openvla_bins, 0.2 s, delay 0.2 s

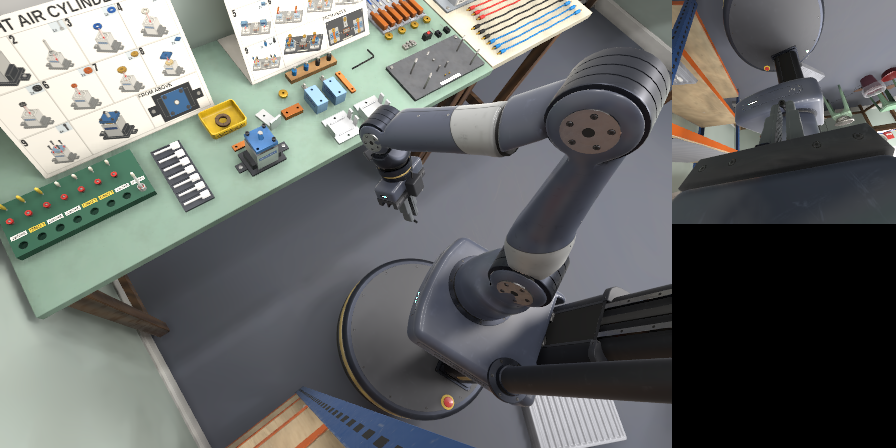R 166 -24 813, 36 66 66, 59 -71 39, 9. Base. Camera 1608, 13 -39 -91

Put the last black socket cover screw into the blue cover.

131 123 115 128 128 128 14 128 128 128
